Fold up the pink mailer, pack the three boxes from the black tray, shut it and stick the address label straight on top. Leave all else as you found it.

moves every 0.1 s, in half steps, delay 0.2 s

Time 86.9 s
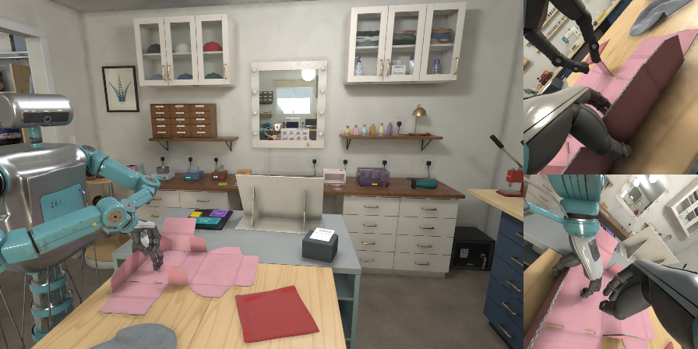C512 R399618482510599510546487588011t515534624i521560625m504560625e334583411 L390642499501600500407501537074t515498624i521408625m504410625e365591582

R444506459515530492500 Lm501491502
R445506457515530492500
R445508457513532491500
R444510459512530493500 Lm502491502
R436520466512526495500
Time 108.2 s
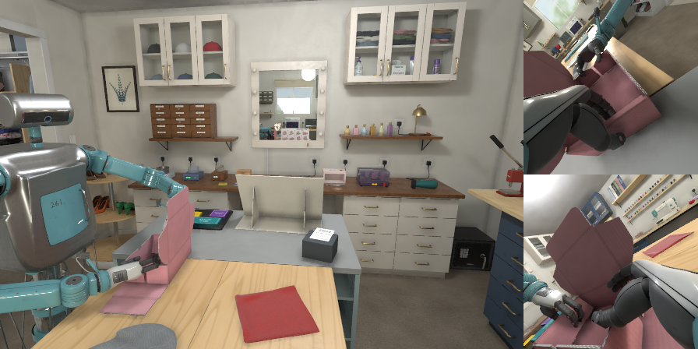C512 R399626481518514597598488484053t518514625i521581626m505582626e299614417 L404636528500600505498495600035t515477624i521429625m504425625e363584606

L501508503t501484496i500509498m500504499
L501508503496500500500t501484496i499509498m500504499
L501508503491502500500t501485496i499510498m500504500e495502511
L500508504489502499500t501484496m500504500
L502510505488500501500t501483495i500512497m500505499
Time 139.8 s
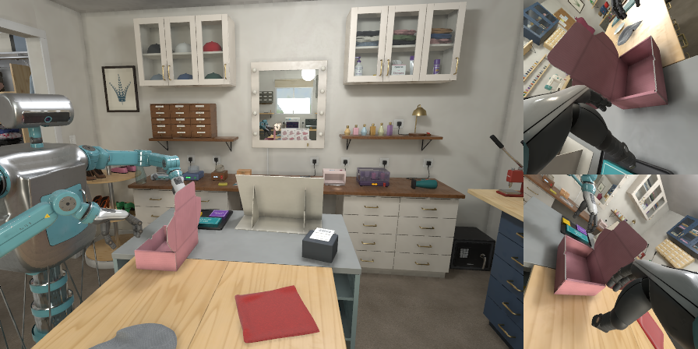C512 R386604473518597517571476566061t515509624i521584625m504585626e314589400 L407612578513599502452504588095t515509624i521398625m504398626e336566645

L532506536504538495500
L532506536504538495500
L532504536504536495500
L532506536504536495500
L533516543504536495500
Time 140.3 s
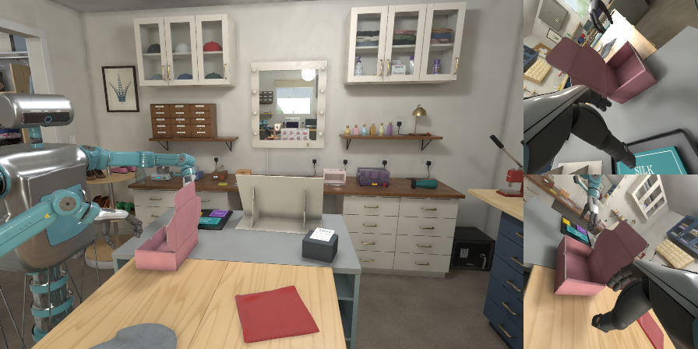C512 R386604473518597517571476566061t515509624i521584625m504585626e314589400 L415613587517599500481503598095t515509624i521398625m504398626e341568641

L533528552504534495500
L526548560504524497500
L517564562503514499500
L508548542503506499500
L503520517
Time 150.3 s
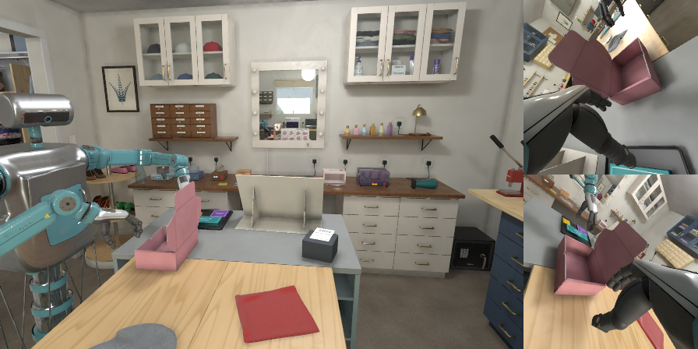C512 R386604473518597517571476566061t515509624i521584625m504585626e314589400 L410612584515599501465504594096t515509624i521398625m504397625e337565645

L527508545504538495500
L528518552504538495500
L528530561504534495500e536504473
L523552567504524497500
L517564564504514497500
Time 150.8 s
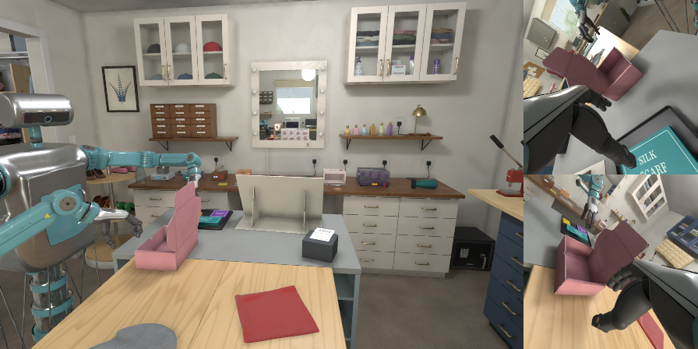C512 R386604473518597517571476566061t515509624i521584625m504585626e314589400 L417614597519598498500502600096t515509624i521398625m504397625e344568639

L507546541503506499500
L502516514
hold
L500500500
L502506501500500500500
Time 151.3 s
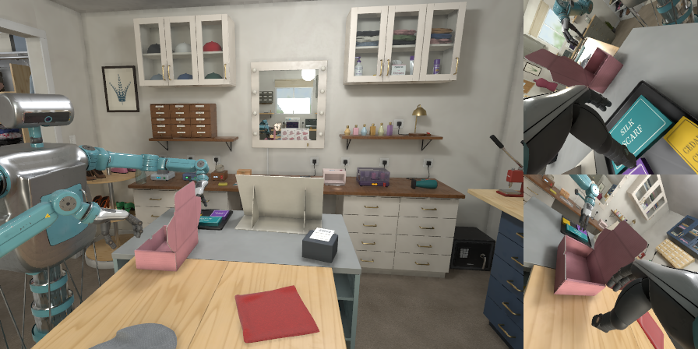C512 R386604473518597517571476567061t515509624i521584625m504585626e314589400 L421625609520598497512501599096t515509624i521398625m504397625e348571635

L502532501
L500560500
L500562500
L500548500
L500534500
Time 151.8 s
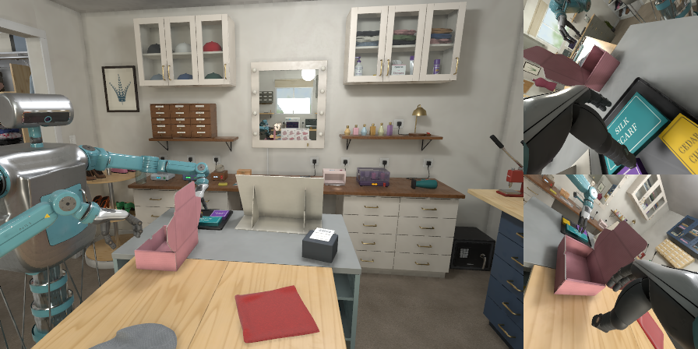C512 R386604473518597517571476566061t515509624i521584625m504585626e314589400 L421632609520598497512500599096t515509624i521398625m504397625e349574633

L498526499
L500514500
hold
L500500500
Lt500495501i500501500m500503500
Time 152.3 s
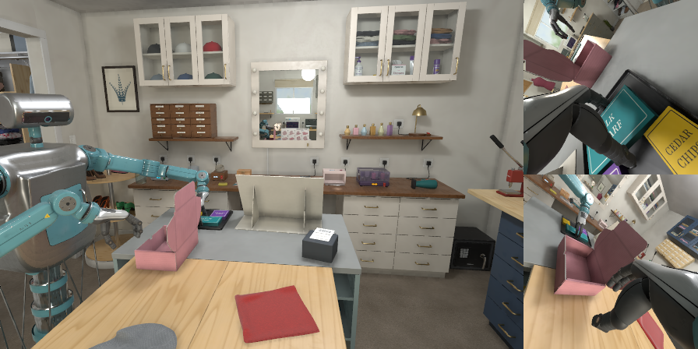C512 R386604473518597517571476566061t515509624i521584625m504585626e314589400 L421641609520598497512500599096t515509624i521398625m504397625e350578631

Lt500489501i500506500m500508500
Lt500486501i500511500m500512500
Li500511500m500511500
Lt500498500i500500501m500499500
Lt500488501i500502501m500501500
Lt500479502i500509502m500503500
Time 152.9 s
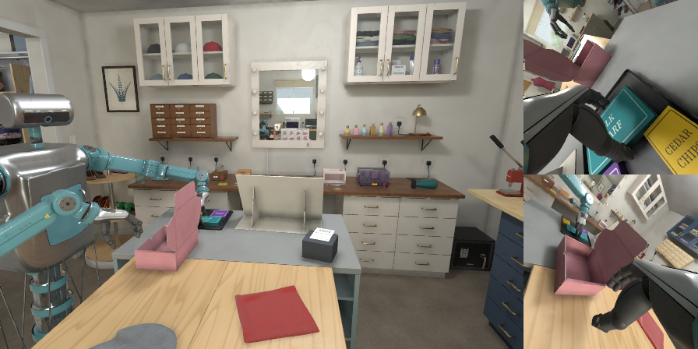C512 R386604473518597517571476566061t515509624i521584625m504585626e314589400 L421641609520598497512500599081t515502624i521406625m504406625e350578631

Lt500480501i499512501m500507500
Lt501480500i499515501m500509500
hold
Lt501480500
Li500512501
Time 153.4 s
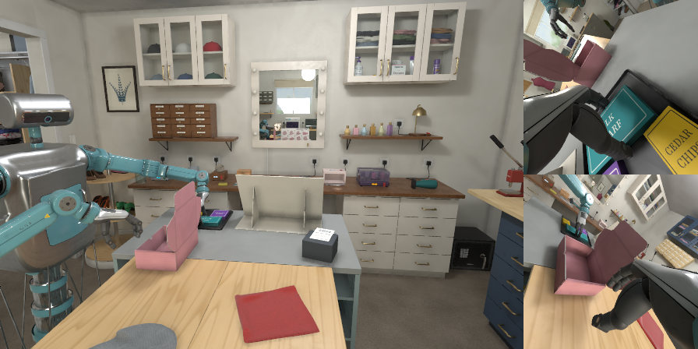C512 R386604473518597517571476566061t515509624i521584625m504585626e314589400 L421641609520598497512500599078t515499625i521405626m504405625e350578631

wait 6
L500454500
L500408500
L496388494500496500500e484450532
L492396485500490500500
L482422469500478500500
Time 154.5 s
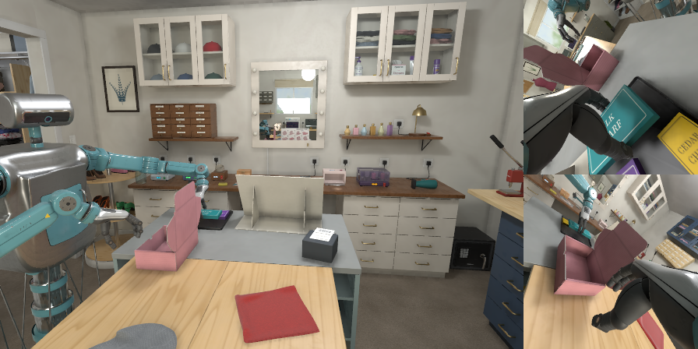C512 R386604473518597517571476567061t515509624i521584625m504585626e314589400 L421625608521598498511500599078t515499625i521405626m504405625e348571635

L474452454500466500500
L468476447500462500500
L468490447498462499500
L469494445497462501500
L467494444497462501500
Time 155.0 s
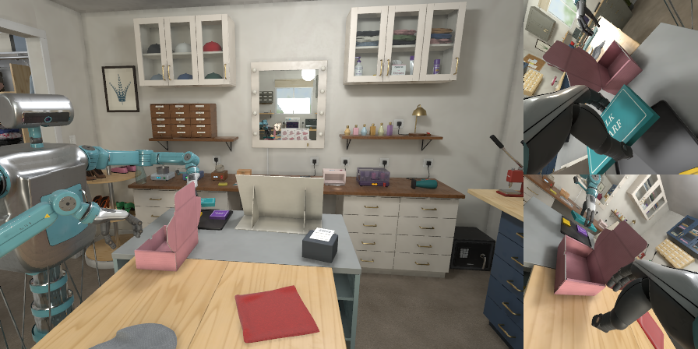C512 R386604473518597517571476567061t515509624i521584625m504585626e314589400 L415613598521598504486499599078t515499625i521405626m504405625e339566643

L467494444498462499500
L469494445500462500500
L471494441499462502500
L475496437497462501500
L481496430498462499500
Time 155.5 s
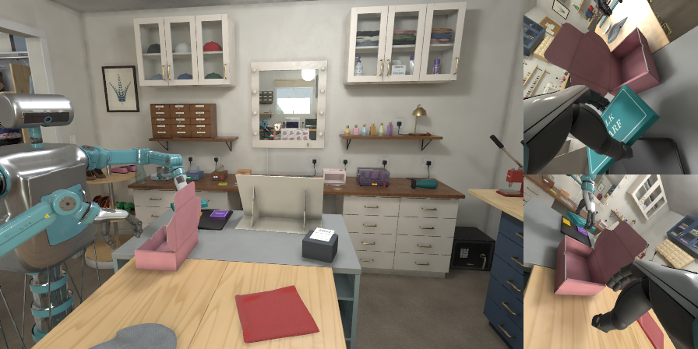C512 R386604473518597517571476566061t515509624i521584625m504585626e314589400 L407612584518598511453499588078t515499625i521405626m504405625e334564647

L484496423498462499500e547512467
L490498415498462499500
L495500411498462499500
L497500407500462500500
L497500407500462500500
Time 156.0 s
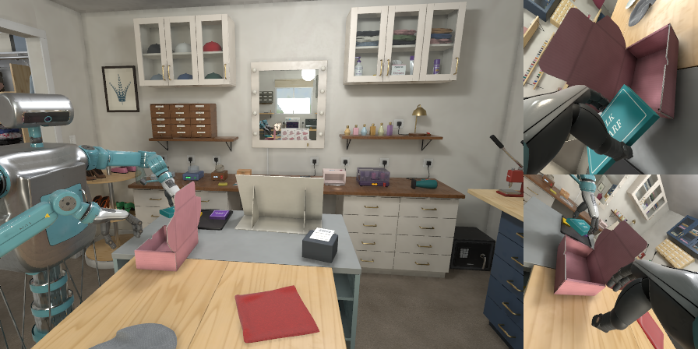C512 R386604473518597516571476567061t515509624i521584625m504585626e314589400 L402611564514598515425500567078t515499625i521405626m504405625e343567640

L497500407500462500500
L497502407500462500500e565514390
L497502407500462500500
L498506408498462499500
L504520415498466499500
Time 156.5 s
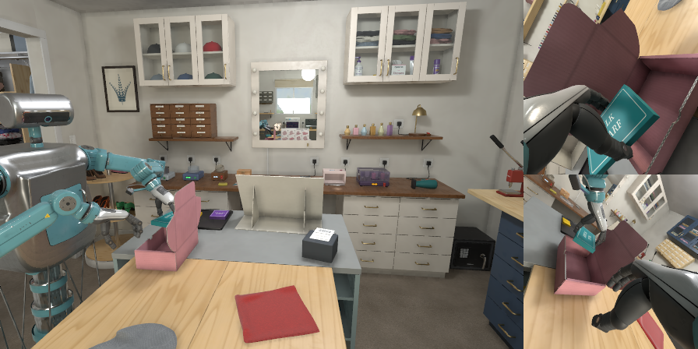C512 R386604473518597516571476567061t515509624i521584625m504585626e314589400 L401612537507598520406500533078t515499625i521405626m504405625e366574608

L510532429500472500500
L509524460500484500500
L503510486
hold
hold
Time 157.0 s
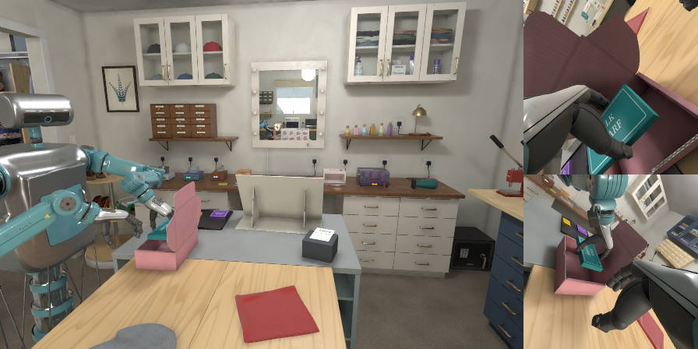C512 R386604473518597517571476567061t515509624i521584625m504585626e314589400 L403617522502598520401500513078t515499625i521405626m504405625e370578588

L502534501
L504570500
L504582500e488530501
L503574499
L500558500
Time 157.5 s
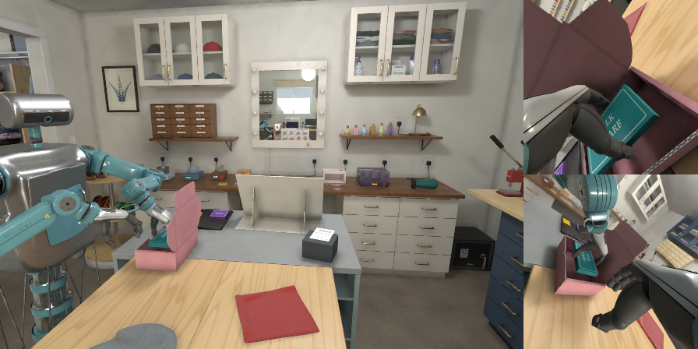C512 R386604473518597517571476566061t515509624i521584625m504585626e314589400 L403626522502598520401500513078t515499625i521405626m504405625e368582588

L500544500
L500532500
L500526500500498500500t500484501i500509501m500506500
L500514500t500495500i500503500m500502500
Lt500501500i500499500m500499500
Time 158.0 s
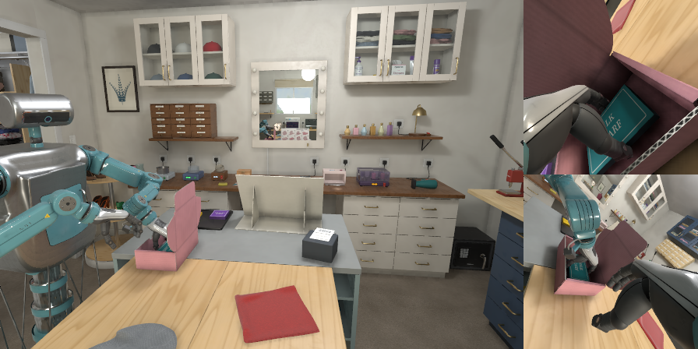C512 R386604473518597517571476566061t515509624i521584625m504585626e314589400 L403639522502598520401500513078t515499625i521405626m504405625e366588588

Lt500501500i500499500m500499500
Lt500501500i500498500m500498500
Lt500501500i500498500m500498500
Lt500505500i500496500m500494500
Lt500507499i500495499m500494500
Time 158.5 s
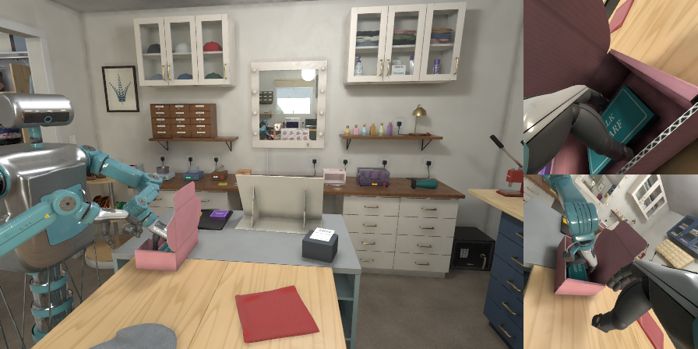C512 R386604473518597517571476566061t515509624i521584625m504585626e314589400 L403641522502598520401500512084t515502625i521402626m504403625e365589588

hold
hold
Li500499500
Lt500501500
hold
hold
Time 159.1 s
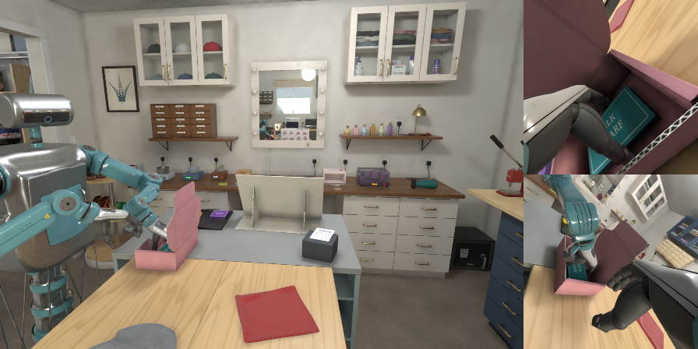C512 R386604473518597517571476566061t515509624i521584625m504585626e314589400 L403640522502598520401500512096t515509624i521397625m504397625e365589588

hold
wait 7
L497458501
L495414502e518460504
L495396506
L497400516t500499500i500501500m500501500
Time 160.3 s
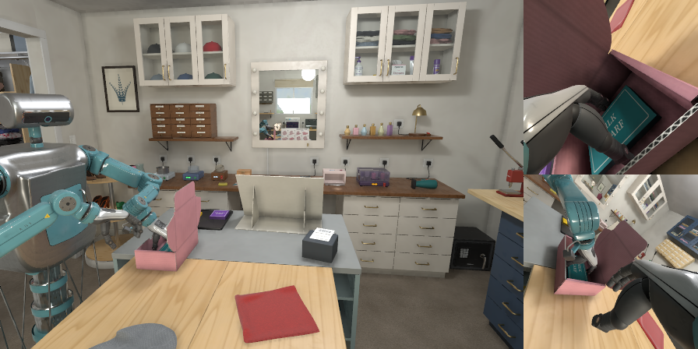C512 R386604473518597517571476566061t515509624i521584625m504585626e314589400 L403634522503598520401500512096t515510624i521397625m504397625e367585588

L500420545496500500500
L504442573493500501500
L504468596490500502500e478482603
L505486603489500504500e465486612
L506494606489500504500e452490612
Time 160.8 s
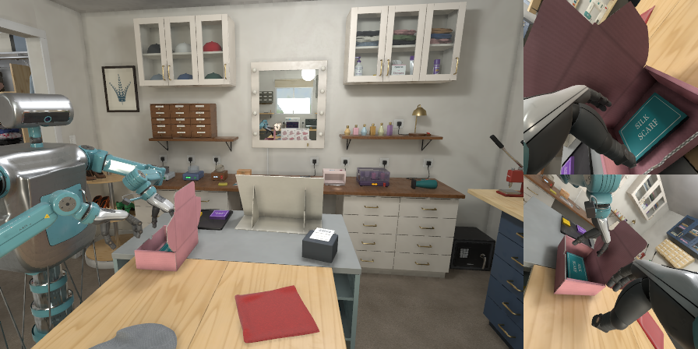C512 R386604473518597517571476566061t515509624i521584625m504585626e314589400 L403614531503598517401501512096t515509624i521398625m504397625e368578598

L508496606490500502500e441488607
L508496606488498501500e435482602
L508496606488498501500
L513498605490500502500
L521498602492500503500
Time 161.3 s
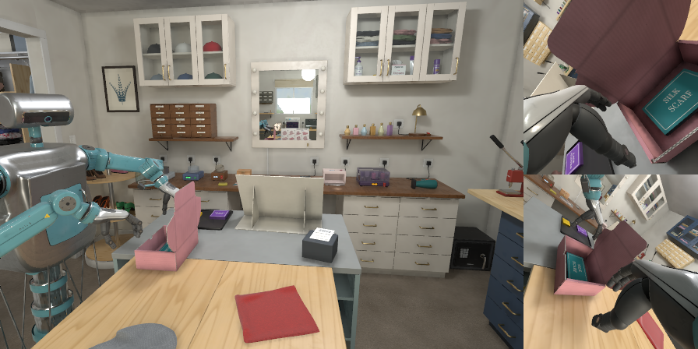C512 R386604473518597517571476566061t515509624i521584625m504585626e314589400 L404612561501600506401500512096t515509624i521398625m504397625e350573632

L535500597495500502500
L548504593
L557504588
L561506585
L561506584500498500500
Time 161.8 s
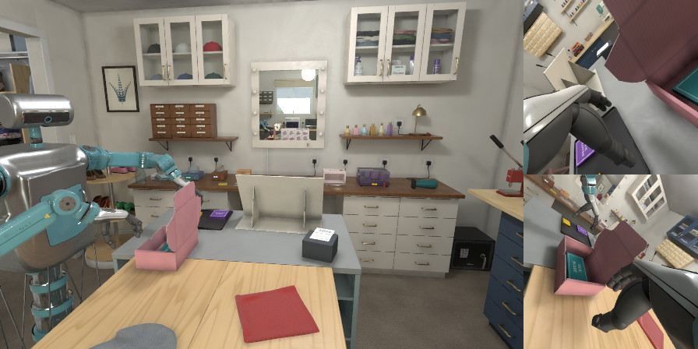C512 R386604473518597517571476566061t515509624i521584625m504585626e314589400 L411612585500600500401500512096t515509624i521398625m504397625e339568643

L561504584
L561504584e510494494
L560508583
L555518583
L549532582
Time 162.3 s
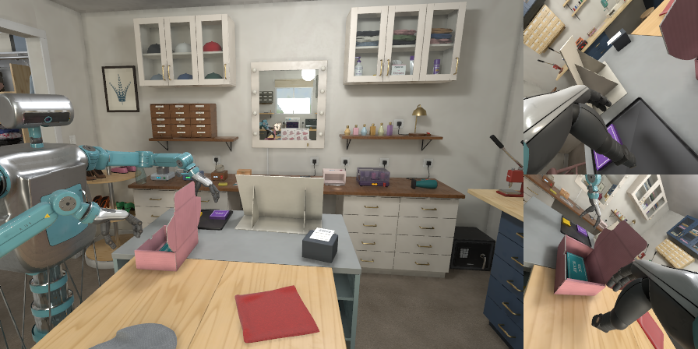C512 R386604473518597517571476566061t515509624i521584625m504585626e314589400 L428613608499600500401499512096t515509624i521398625m504397625e339567643

L535552578
L520562568
L508544542
hold
L500502500
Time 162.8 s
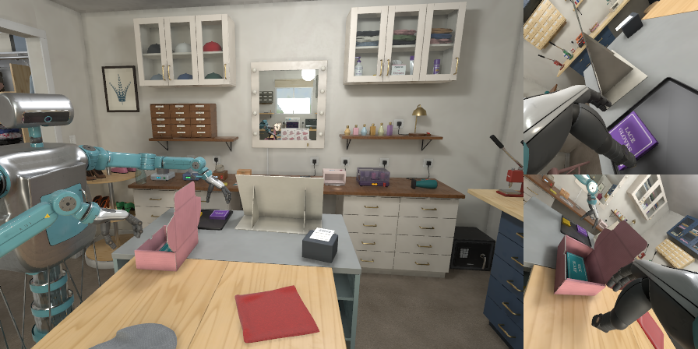C512 R386604473518597517571476566061t515509624i521584625m504585626e314589400 L439623629499600500401499512096t515509624i521398625m504397625e344571638

hold
hold
hold
L500532500
L502562501
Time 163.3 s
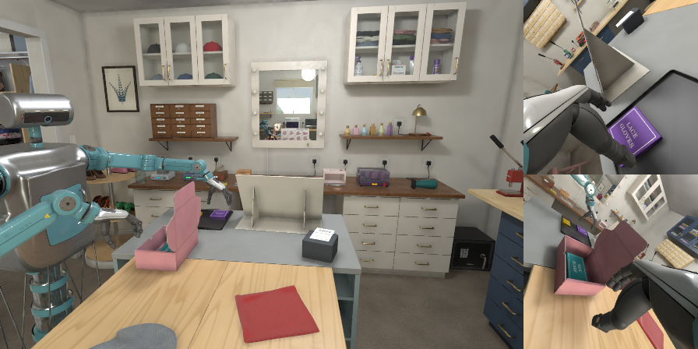C512 R386604473518597517571476566061t515509624i521584625m504585626e314589400 L439625630500600500401500511096t515509624i521398625m504397625e344572638

R502500501 L502564501
L500546500
L498534499
L500526500
L500516500
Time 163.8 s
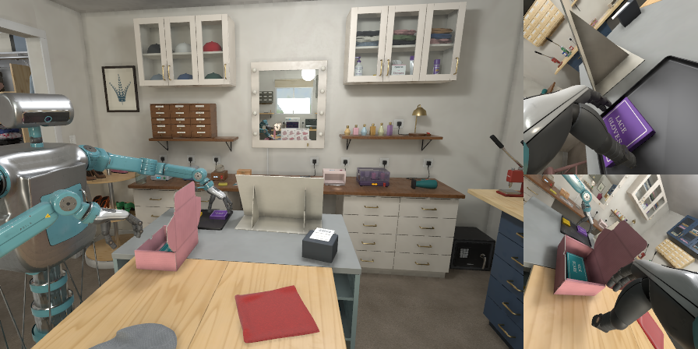C512 R386604473518597517571476567061t515509624i521584625m504585626e314589400 L439638631500600500401500511096t515509624i521398625m504397625e345576636

hold
hold
Lt500495501i500504501m500502500
Lt500489501i500510501m500508500
Lt500487500i500513500m500512500
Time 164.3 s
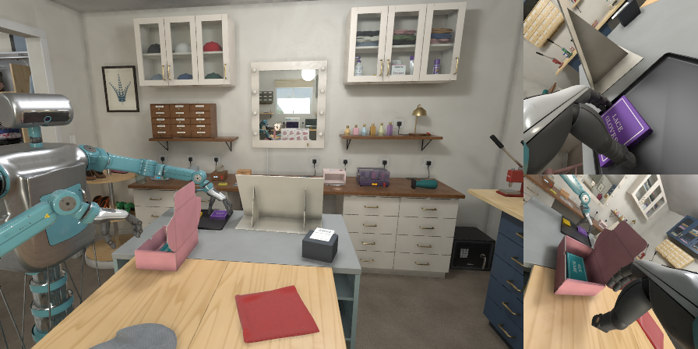C512 R386604473518597517571476566061t515509624i521584625m504585626e314589400 L440640630501600500401501511094t515508624i521398625m504398625e345578635

Lt500493500i500511501m500506500
Lt500497501i500504502m500501500
Lt500486502i499504502m500502500
Lt501478501i499510501m500505500
hold
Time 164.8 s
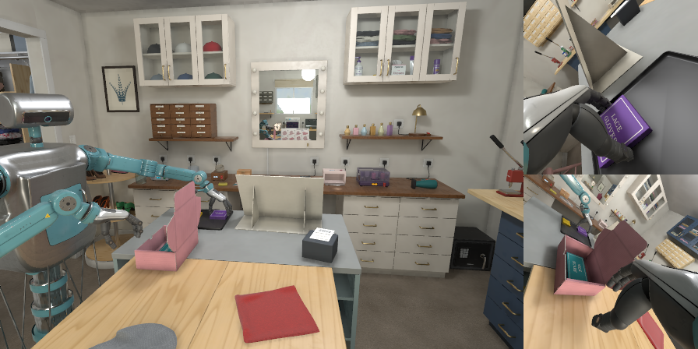C512 R386604473518597517571476566061t515509624i521584625m504585626e314589400 L439641630500600500401500511082t515501625i521404626m504404625e345578635

Lt501479500i500512501m500508500
Li500513501
Lt500480500
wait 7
L500456500
L500410500e490458524
L495390493
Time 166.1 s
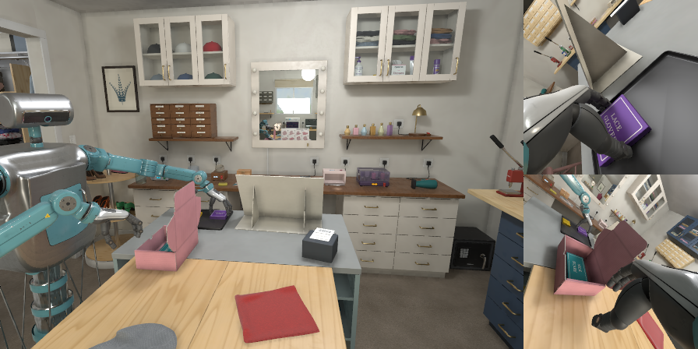C512 R386604473518597517571476566061t515509624i521584625m504585626e314589400 L439637630500600500401500511078t515498625i521405626m504404625e345577635

L486400480
L470424456
L455450433
L442474418
L439488412
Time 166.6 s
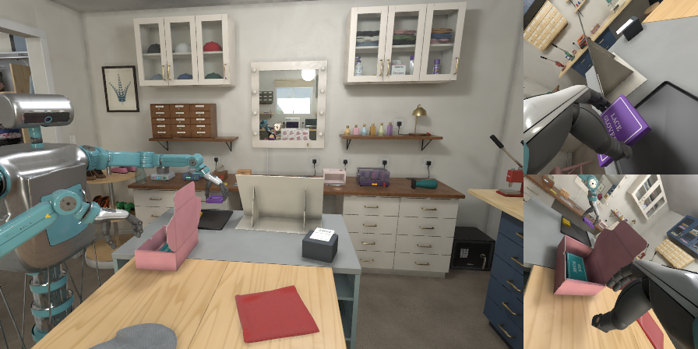C512 R386604473518597517571476567061t515509624i521584625m504585626e315589400 L433615622500600501401500511078t515498625i521405626m504404625e339567643

L439496410
L439496410
L439496410
L439494410e503498499
L439494410
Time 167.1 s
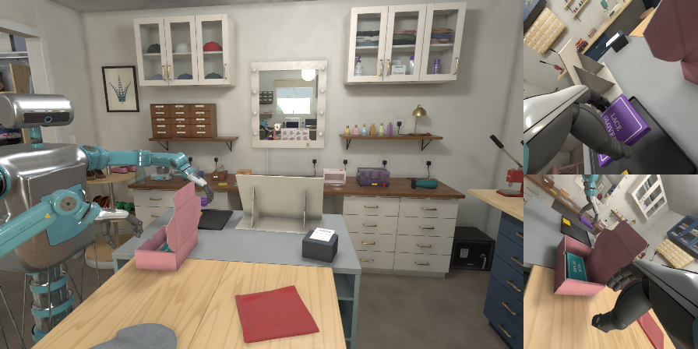C512 R386604473518597517571476566061t515509624i521584625m504585626e315589400 L419613600500600501401500511078t515498625i521405626m504404625e335566645

L443494407
L454498404499502502500
L464498400
L476500395
L487500391
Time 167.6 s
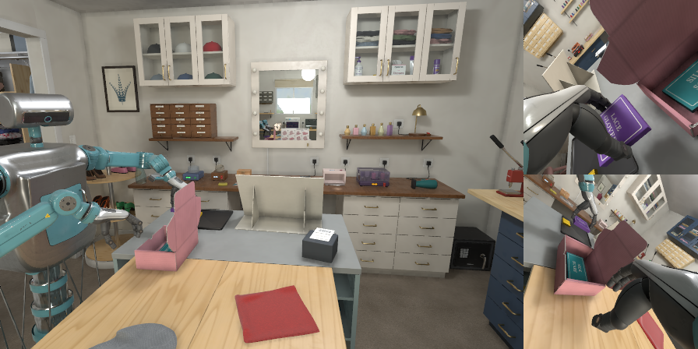C512 R386604473518597517571476567061t515509624i521584625m504585626e315589400 L403611573500600500401500512078t515498625i521405626m504404625e343570639

L493500392e569524418
L493502392i499511501e564516415
L493502392e558514408
L496500391e551514405
L496500391498502499500e542512400
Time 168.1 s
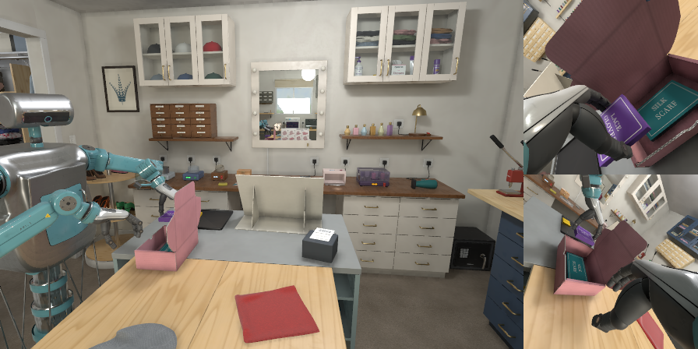C512 R386604473518597516571476567061t515509624i521584625m504585626e315589400 L401612544499600500401499512078t515498625i521405626m504404625e361577617

L497506394e533510400
L502522405e522512410
L509534422
L509526455
hold
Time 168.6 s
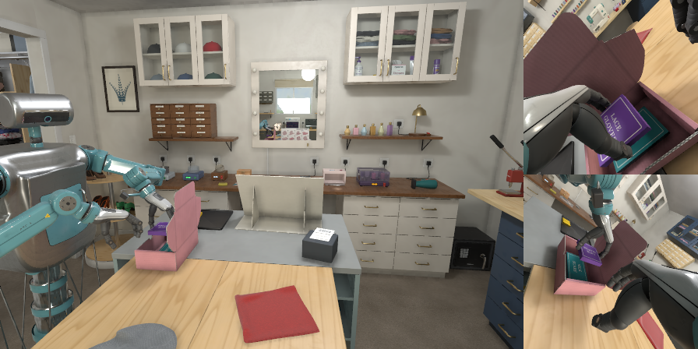C512 R386604473518597516571476566061t515509624i521584625m504585626e315589400 L401615519499600500401499513078t515498625i521405626m504404625e368579596

L500500500
hold
L500506500
L503540499
L504574500
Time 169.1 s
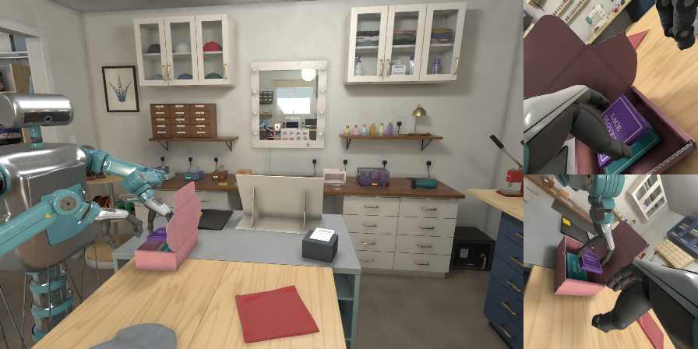C512 R386604473518597517571476566061t515509624i521584625m504585626e314589400 L402617515500600500401500513078t515498625i521405626m504404625e368581591

L504576502
L502560501
L500544500e494514499
L498532499t500485500i500508501m501506500
L500516500t500495500i500503500m500502500
